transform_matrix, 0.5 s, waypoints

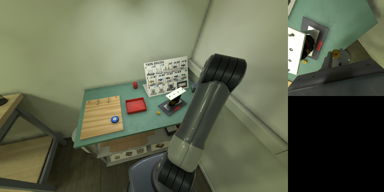R 419 -372 970, -1 0 -100, -47 -88 0, 25. Base. Head -16 46. Camera 18 130 1543, 67 -19 -72, -28 -96 0
matrix: 0.881 -0.474 -0.007 0.419 -0.474 -0.881 0.005 -0.372 -0.008 -0.001 -1.000 0.970; gripper: 0.025
base: 0.000 0.000 0.000
head: -0.279 0.802

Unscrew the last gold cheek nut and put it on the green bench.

matrix: 0.342 -0.940 -0.001 0.419 -0.940 -0.342 0.005 -0.371 -0.005 -0.001 -1.000 0.924; gripper: 0.016
head: -0.282 0.801
